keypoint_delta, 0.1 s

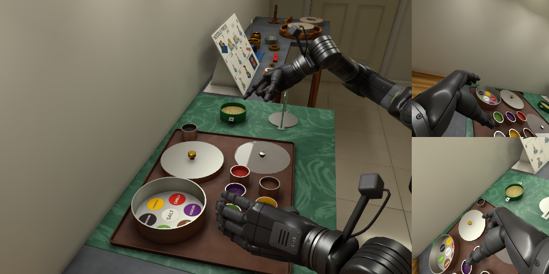R 141 438 889, -67 52 -54, -40 36 84, 72, tips 15 -12 123, 15 106 124, 6 43 74, -10 40 66, -21 39 60. L 84 415 424, -9 50 86, 97 24 -4, 96, tips 15 12 123, 21 -106 124, 4 -106 125, -13 -107 122, -28 -104 102. Camera 676, -1 54 84, 100 1 0

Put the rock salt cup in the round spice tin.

R469535465528502489522510471t500500500i500500500m500500501r500500500l500500500 L500501500
